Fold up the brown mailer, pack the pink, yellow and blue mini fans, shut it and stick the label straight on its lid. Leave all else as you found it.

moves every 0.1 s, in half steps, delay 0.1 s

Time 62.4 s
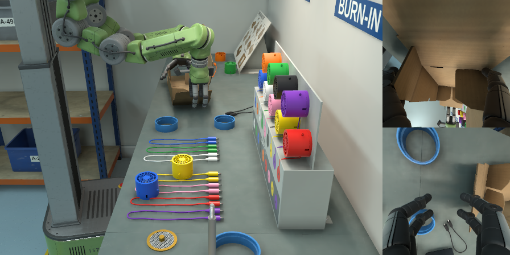C525 R505625584496597523486477596054t518464647i518535647m482530646r482464647e432575582 L486639687496573432599510505126t518577644i518406634m482419641r482602629e418591699

Ri500502500m500510501
R496502512503500503500m500511501
R492498520513500508500i500503500m500512501
R488498534515500507500m500513501
R486502551506500504500m500512501
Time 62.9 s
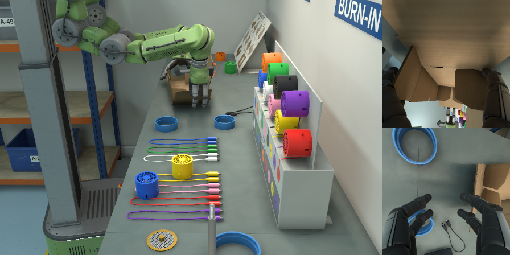C525 R504624586494596528487471595054t518464647i518535646m482532646r482464647e433575582 L486639688497573432599510505126t518576644i518406634m482419641r482602629e418591699

R488498570492500501500i500500501m500510500
R489490584483500500500i500499500
R491482588i500499500m500502500
R494476587497498499500m500499500
R498480579509500497500m500497500
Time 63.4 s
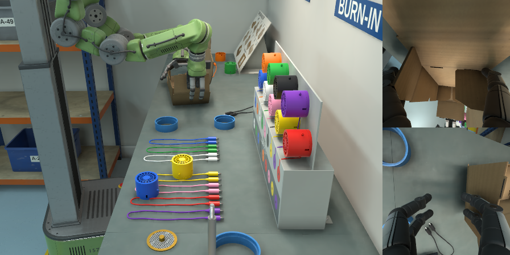C525 R502623603494597525487474596055t518464647i518536647m482543647r482464647e430577587 L486639688497573432599510505126t517576644i518406635m482419641r482602629e418591699

R502492571520500495500m500496500e497512510
R503510563523500494500m500496500e493518505
R505526556523500494500m500497500
R506530549518500492500m500497500
R507528544511500490500
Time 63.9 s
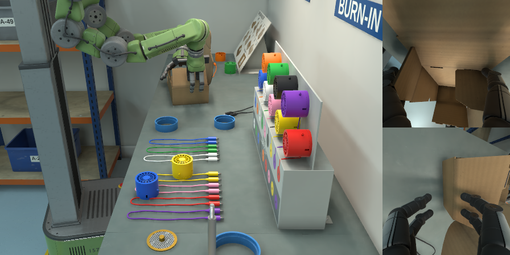C525 R502623621497592538486462591055t518464647i518536647m482537646r482464647e429580590 L486639688497573432599510505126t517576644i518406635m482419641r482602629e418592699

R506524542503500490500
R504518543499500490500i500505501
R502512535492502488500i500504501
R495512523479504488500
R494510513468504488500
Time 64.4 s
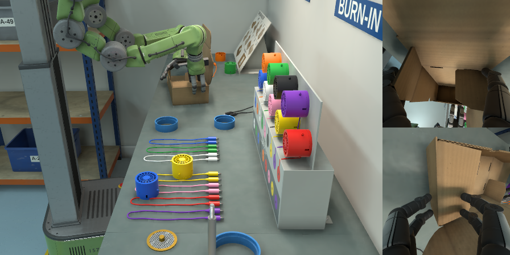C525 R504628632504591541482461590056t518464647i518537646m482536647r482464647e427585592 L486639688497573432599510505126t517576644i518406635m482419641r482602629e418592699

R494508508466506487500
R498510501465506485500i500495500m500494500r500501500
R500512489466506482500i500489500m500489500
R498514484473506478500i500488500m500489500
R496512489486506471500t500507499i500493499m500494499r500509499
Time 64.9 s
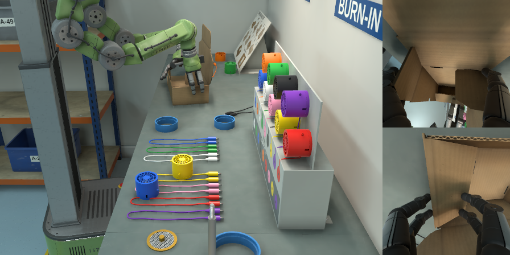C525 R504630633518598512484491598055t518464647i518536647m482531647r482464647e423585595 L486639688497573432599510505126t517576644i518406635m482419641r482602629e418592699

R494510494494504466500i500494498m500498498r500510498
R492510496500502464500
R490514495505500465500r500503499
R488518496506500464500
R487518494506500462500
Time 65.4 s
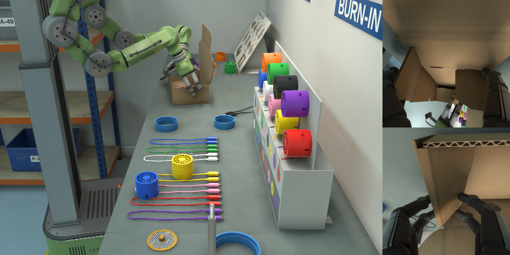C525 R503633631545589506486500599043t518471646i518530645m482525645r482473645e409591590 L486639688496573432599510505126t517576644i518406635m482420641r482602629e418592699

R485520495504500463500
R487520494503502467500t500506500i500493500m500495500r500506500
R489520493505504471500
R494514494504504480500i500493500m500494500
Rt500505499i500492499m500493499r500507499
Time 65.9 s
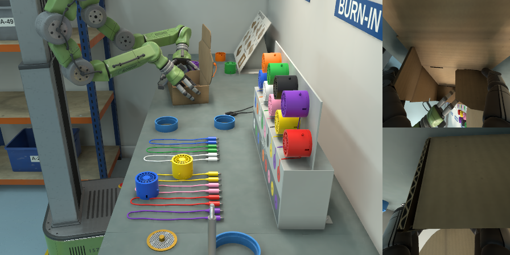C525 R501637631570571508488501599035t518475646i518527645m482522645r482477645e395595581 L486639688496573432599510505126t517576644i518406635m482420641r482602629e418592699

R499504496501502497500t500506498i500490498m500492498r500508498
Rt500507498i500489497m500492498r500510497
R497502499t500507498i500489497m500492498r500511497
Rt500507499i500490498
Rt500507498i500489497m500494498r500512496
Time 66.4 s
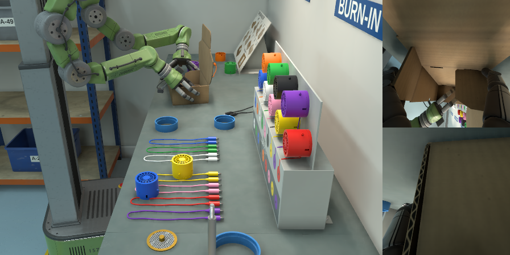C525 R501638630573568508489500599023t518481645i518520645m482513643r482481645e393595580 L486639688497573432599510505126t517576644i518406635m482420641r482602629e418592699

R499502498t500509498i500488497m500493498r500514496
R500504494t500509497i500487496m500492497r500515495
R499504492t500510497i500485495m500490497r500516495
R501506491t500510496i500483493m500488495r500516494
R501506491t500510496i500481492m500486494r500516493
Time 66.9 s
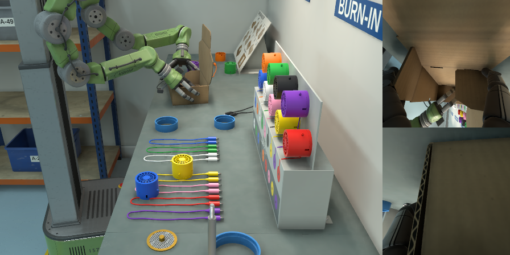C525 R501638629573568508489500599021t518483645i518521645m482513644r482484645e393595579 L486639687496573432599510505126t517576644i518406635m482420641r482602629e418592699

Rt500510496i500479492m500484493r500517493
R500506494t500511495i500478491m500483492r500518492
Ri500477491m500482492r500519492
Rt500509497i500482494m500486494r500515494
Rt500503499i500494498m500495498r500505498
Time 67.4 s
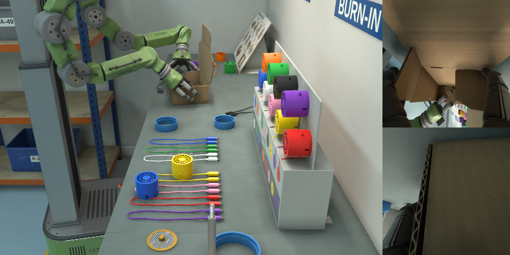C525 R501638629573568508489500599021t518483645i518521645m482513644r482484645e392595579 L486640687496573432599510505126t517576644i518406635m482420641r482602629e418592699

R500508494t500500501i500497500m500500501r500502500
Rt500511497i500481494m500485495r500517494
R500506494t500521490i500467484m500471485r500530484
Rt500524487i500462480m500466480r500535480
Rt500523488
Rt500521489i500469483m500469482r500532481
R497504499i500483492m500473484r500529483
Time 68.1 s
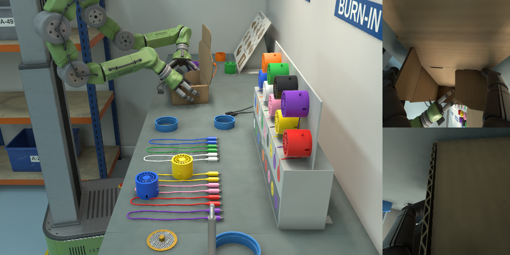C525 R501638628573568508489500599003t518488643i518507641m482508642r482489643e392595579 L486639687496573432599510505126t517576644i518406635m482420641r482602629e418592699

hold
hold
R497508499t500510496i500491496m500485493r500516493
R497512499t500499500i500499500m500499500r500501500
R497516499i500501500m500501500r500499500
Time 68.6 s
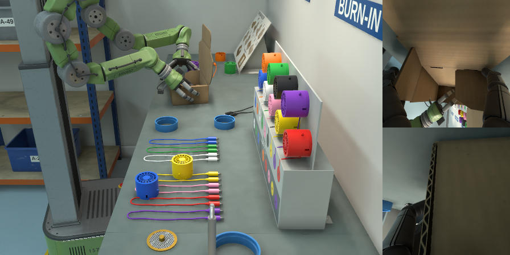C525 R501638628573568508489500599004t518488644i518508642m482508642r482489643e392595579 L486639687496573432599510505126t517576644i518406635m482420641r482602629e418592699

R497520499i500499500m500499500r500501500 L496508495
R499522498i500500499m500500499r500501499 L495500493t501505497m500496498
R499524498t500500499i500501500m500501500r500500499 L496492495t501513492i500499499m500489495r500494504
R499526498t500499499i500502499r500500499 L503488514508502504500t501517489i500498498m500485492
R499528496i500502500 L507490538516502503500t500514491i500497498m500488493
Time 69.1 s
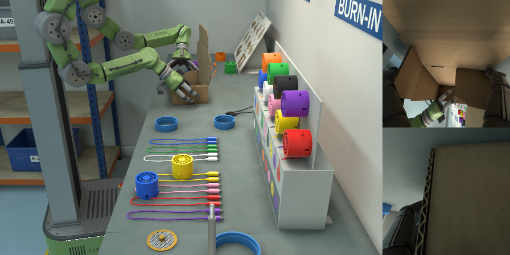C525 R501640628571570508489500599008t518485644i518509642m482510642r482486644e393595580 L485638687495573432599511505126t518585639i518406634m482413639r482600630e418591698

Ri500501500m500501500 L508492559524500502500t500508494i500498498r500497502
R500524494t500493503i500507505m500505504r500494503 L505494570529500503500t500496503i500502501m500500499r500497501
R500518494i500505505m500503504 L497494569531500504500t500488509i500509506m500507505r500492505
R500512494i500503504 L489492561529500505500t500487509i500512508m500511507r500488508
R502506493i500498502m500497501 L483494538523500505500t500488508i500511507m500511507r500488508
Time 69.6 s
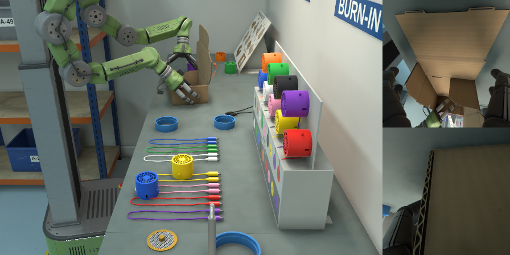C525 R501640629570571508489500599021t518478646i518516646m482514646r482481646e394595580 L485637704493586450599512508126t518587639i518409636m482408636r482592635e421587701

R501502496i500496500m500496500 L481496513516500503500t500489506i500511507m500510506r500488508
R501502496i500495500m500495500 L480498498511500502500i500512507m500512507r500488507
Ri500495500m500495500 L478496497511500502500t500493503i500511506m500511506r500489505
Ri500495500m500498500 L476496498511502502500t500495501i500511503m500511504r500488503
Ri500495500m500501500 L477498500511502502500t500495500i500511501m500511501r500490501
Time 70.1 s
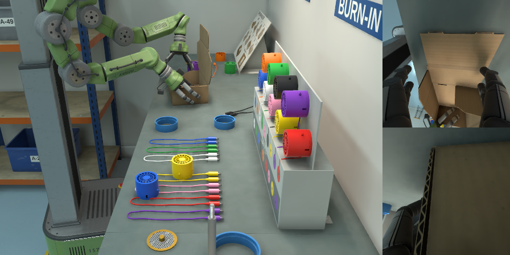C525 R501639628571570508489500599017t518477646i518510647m482510647r482480647e393595580 L480636707492592461599513509126t518573647i518426646m482425646r482574646e417587699

Ri500495500e494502496 L477498500511500502500t500496500i500512500m500512500r500488500e481490488
Rt500505499i500492497m500491497r500508498 L474496498511500502500t500496500i500512500m500512500r500488500e478488486
Rt500515495i500479488m500477488r500522491e495498498 L476496498511500502500t500494500i500512500m500512500r500488500e481488488
Rt500524490i500468478m500466479r500534483 L478498499510500503500t500491500i500512500m500513500r500488500
Rt500522489i500468476m500468477r500534480 L480498498510500503500t500491500i500512500m500512500r500488500
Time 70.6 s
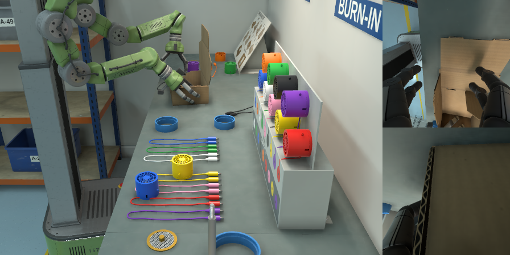C525 R501639628572569508489500599004t518483645i518504645m482504645r482484645e393595580 L474635708490595471598514510104t518564647i518444647m482444647r482555647e411585696

Rt500520490i500469478m500469478 L483498500507500502500t500491500i500512500m500512500r500488500
Rr500533481 L489498500505500502500t500491500i500512500m500512500r500488500
Lt500491500i500511500m500511500r500490500
Lt500490500i500505500m500505500r500495500
Lt500490500i500504500m500504500r500496500
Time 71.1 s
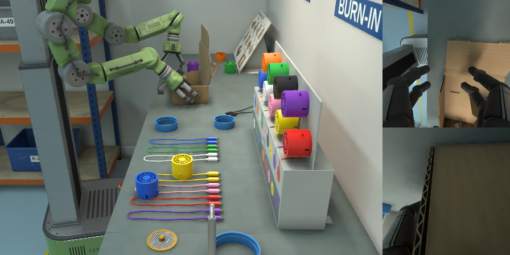C525 R501639628571570508489500599003t518484644i518504645m482504644r482485645e393595580 L472635708488596475598515511072t518549647i518461647m482461646r482539647e409584694

Lt500490500r500498500
L493498498502500499500t500500499
L492498494504500501500t500495499i500511498m500512498r500489498
Re494504496 L512504462506500498500t500498500i500501500m500501500r500499500e497494486
L539510429506500498500t500496500i500504500m500504500r500496500
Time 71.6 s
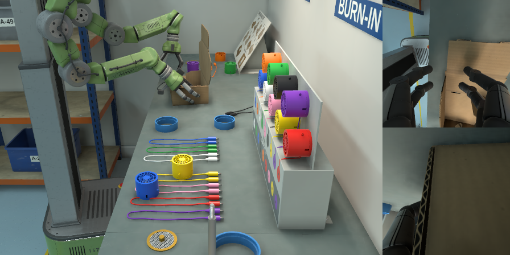C525 R501639628571570508489500599003t518484644i518504645m482504644r482485645e393595580 L471635707488597477598515512056t518540646i518468646m482468646r482532646e408584693

L555510434t500497500i500495501m500495501r500505501
L557508463t500498500
L550508472
Ri500470479 L539508461498500501500
L527508444501502504500
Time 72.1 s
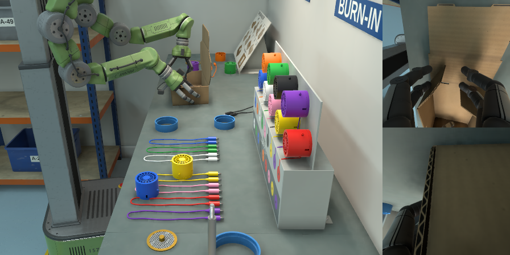C525 R501640628571570507490500600003t518484644i518503645m482503644r482484645e393595580 L484638695488597479598515511056t518536646i518465647m482461647r482535647e416584691

L517508433503502508500m500503500
L506510426504500511500m500503500
L497510425502500512500m500502500
L487510439503500509500
L482508455503500503500m500499500
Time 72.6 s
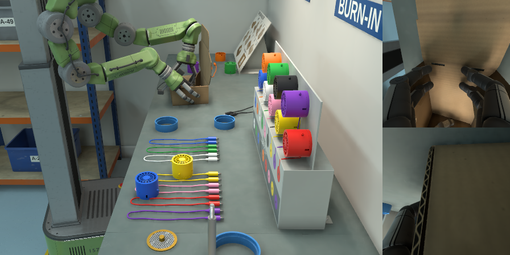C525 R501640628571570508489500599003t518484644i518503645m482504644r482485645e393595580 L487640678479596481597523510056t518536646i518464647m482466647r482536647e423583686

L485508476503500501500r500501500
L488504489m500495501
L494482496499500498500t500501501m500493501
L498454501497498492500m500492501
L502430512498492488500m500492500
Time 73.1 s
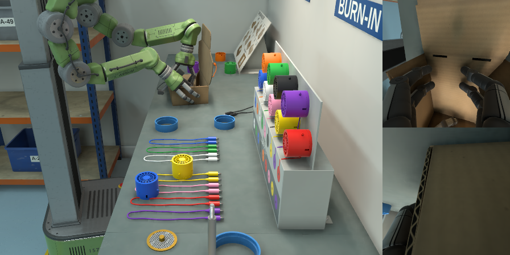C525 R501640628571570508489500599003t518484644i518503645m482503644r482484645e393595580 L486638674480596483597522511056t519536647i518464647m482467647r482536647e422584684

L500424523500484487500m500494500
Ri500471480 L497438535499476492500
L495460540497470499500
L494478542497466503500m500501500
L494486542497464503500m500503500
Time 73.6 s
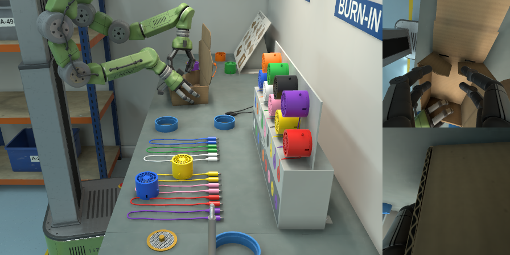C525 R501640628572569507489500599003t518484644i518503645m482503644r482485645e393595580 L485624681490597479594516529056t519536647i518464647m482461647r482536647e417580687

L493490541497466503500
L490494539495466504500
L491494541496466506500
L491494541496466506500
L491494541496466506500
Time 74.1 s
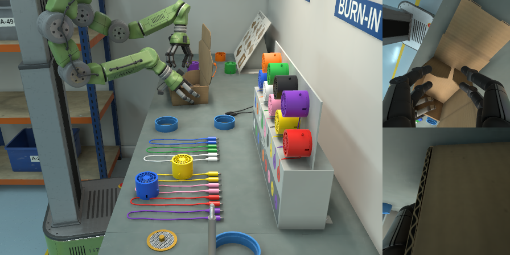C525 R501640628572569507489500599003t518484644i518503645m482503644r482485645e393595580 L484622692494596473580521557056t519536647i518464647m482463647r482536647e415581691

L490498539496466506500
L490500539496466508500
L490500539494466508500
L490502539494466508500
L490506539494468506500
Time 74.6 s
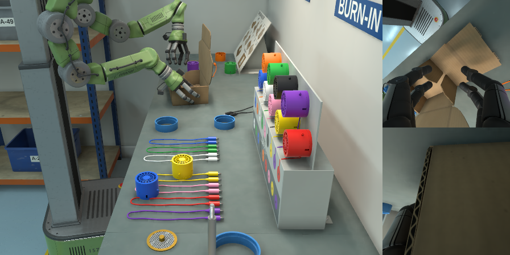C525 R501640628572569507489500599003t518484644i518503645m482503644r482485645e393595580 L482621703498594467557528577056t519536647i518464647m482463647r482536647e414581695

L490508537494468508500
L490510537494466508500
L489510536494466508500
Ri500472481r500534480 L489514536494468508500
L489516536493468511500
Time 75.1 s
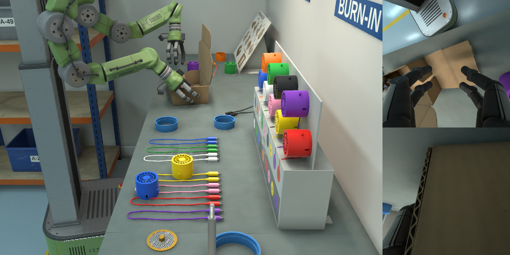C525 R501640628572569507489500599003t518484644i518503645m482503644r482485645e393595580 L479624713502592461530536588056t519536647i518464647m482463647r482536647e413583699

L489516536493468511500
L489518536493468511500
L488518534493468511500
L489518536491468512500
L488518534493470511500
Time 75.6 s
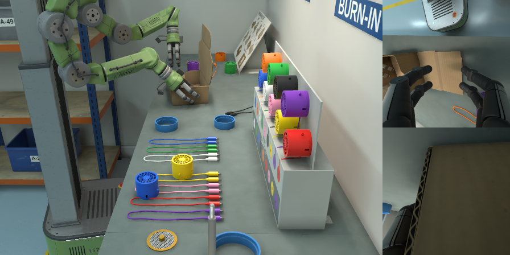C525 R501640628572569507489500599003t518484644i518503645m482504644r482485645e393595580 L477629722505590456500544590056t519536647i518464647m482463647r482536647e413586704

L493512522496480506500
L496504506499492503500
L497498499
hold
L499500498
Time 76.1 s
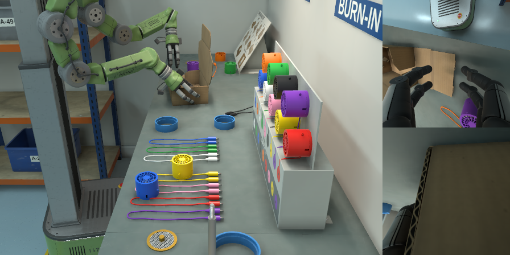C525 R501640628572569507489500599003t518484644i518503645m482504644r482485645e393595580 L476631726507588454487547587056t519536647i518464647m482463647r482536647e413587707

R498504494508500497500 L500508494
R499504492515500499500 L501518491
R499504492516498498500 L502524489
R499502492516498498500 L502526487e495510493
L502526487e495506493
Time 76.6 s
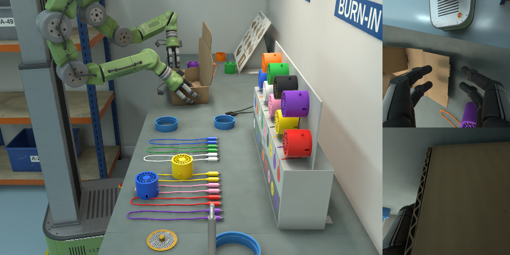C525 R501639628571569513489492599003t518484644i518503645m482504644r482485645e391595579 L476635724506588454487547587056t519536647i518464647m482463647r482536647e413589706

L502524487
L501514478
Ri500472482 L503504465
L503498461
L505492460
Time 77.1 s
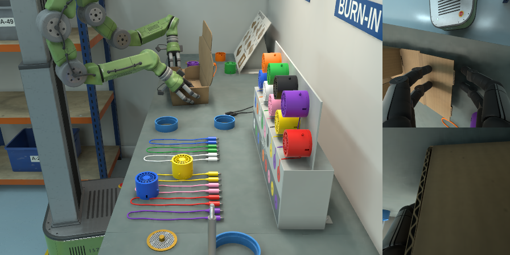C525 R501639627571569515489490599003t518484644i518503645m482504644r482485645e390595579 L477639719506588454487547588056t519536647i518464647m482463647r482536647e411591703

R497504499497500497500 L509476459506500500500
R498504501492500496500 L514458455515500501500
R499504503488500496500 L518446447523500498500
R497504503487500494500 L521442438527500497500
R497504503488498496500 L523444433526500495500
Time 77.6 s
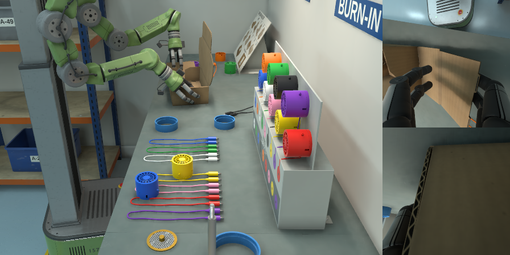C525 R501640628572569510490496599003t518484644i518503645m482503644r482484645e391595579 L481631707507593465487536593057t519536647i518464647m482463647r482536647e410592697

R499504503490498497500 L524448436525500493500
R498504501497500497500e503504501 L527456438525498493500t500499499e505486471
R497502499501500497500e497504497 L529462437523498494500
Re495502498 L522468431524498496500r500499500
R499504498502498499500e497502497 L516472424524498496500e508484468
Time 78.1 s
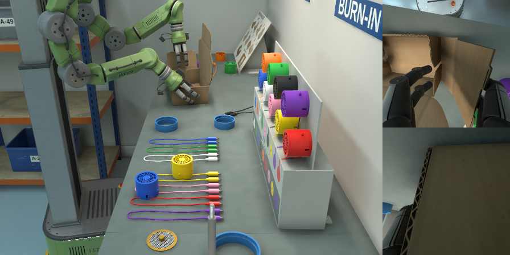C525 R501640628572569507490501599003t518485644i518504645m482503644r482484645e393595579 L488619692512599488487514598056t519536646i518464647m482463647r482537647e411589689

Re497504499 L511480416521498499500e509482465
L511488409515498501500r500498500
L511500409
Rt500520490i500473483m500470479r500535479 L510508420502500499500t500498500r500499500
L503492459t500498500i500501500m500501500
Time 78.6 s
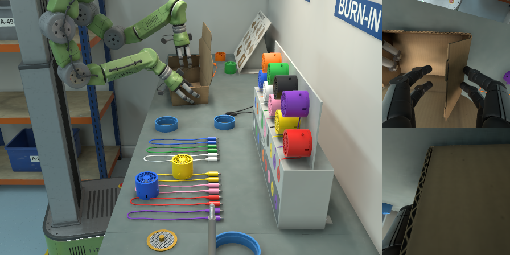C525 R501640628572569508490500599003t518485644i518503645m482503644r482484645e393596580 L491616670512599503486499599061t519541646i518464647m482463647r482538647e414586680

L496466508t500491500i500508499m500508499r500492499
L491450552t500492499i500509498m500510498r500491498
L488448576498500501500t500492499i500509498m500509498r500491498
L486456594499500503500t500495499i500504499m500504499
L485466603498500505500t500502500i500494501m500494501r500505501
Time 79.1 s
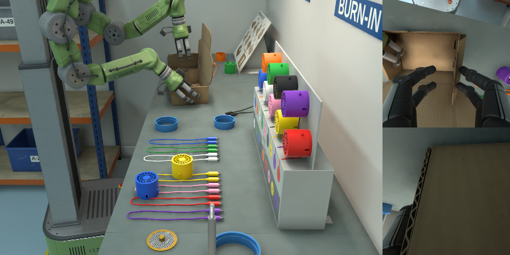C525 R501640628572569508489500599003t518484644i518503645m482503644r482484645e393596580 L490607678512599502486500599043t519532646i518473645m482473645r482529645e415581681

L484482607496500508500t500505501i500491502m500491502r500509502
L485494609495500510500m500492501r500508501
L487504608494500513500r500504500
L487506608494500513500i500498500r500501500
L486516606493500511500
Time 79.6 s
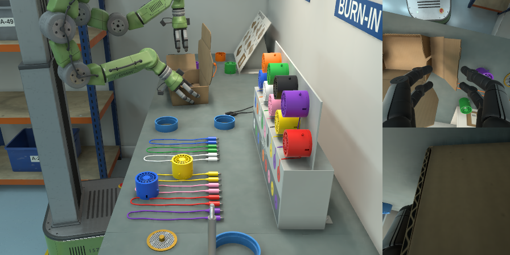C525 R501640628572569507489500599003t518484644i518503644m482503644r482484645e393596580 L487604706504600496486504599055t519536647i518465647m482464647r482536646e415573690

L486526605489500506500
L486542598488500502500
L487554589487500498500
L489568561484500497500
L493574530482500498500
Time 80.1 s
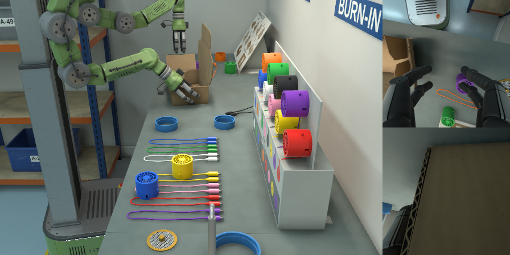C525 R501640628572569507489500599003t518484644i518503644m482503644r482484645e393596579 L483615731500599484486516598056t519536647i518464647m482464647r482536647e419573702

L497566503486498496500
Ri500474484 L500552489490498497500
L500528487495500498500
L499508492
hold
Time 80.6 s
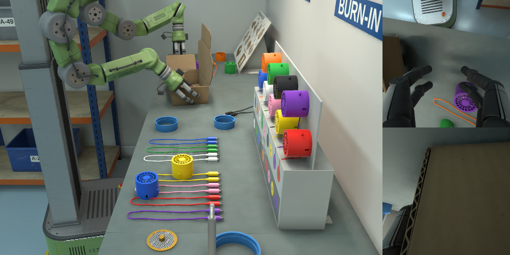C525 R501640628572569507489501599003t518484644i518503645m482503644r482484645e393596579 L483628731502597474486526596056t519536647i518464647m482464647r482536647e418581706

hold
Re497516499 L502496476501500502500
L504494452
Re497512499 L507490436501500504500e495500472
Re497504499 L508484432503500503500e494488470
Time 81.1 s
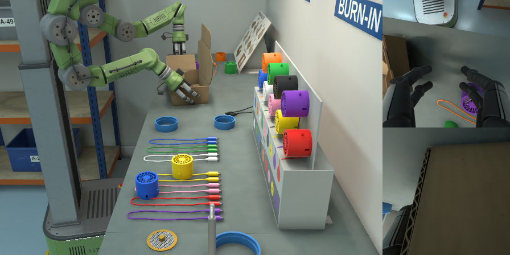C525 R501640628572569507489501599003t518484644i518503644m482503644r482484645e393598579 L484627725501597474486525596056t519536647i518464647m482464647r482536647e418583704

Re497504499 L510480425e493484468
Re497504499 L514472419e494482470
L518470418495500498500e497486473
L518474419492500494500
L519486426484500491500
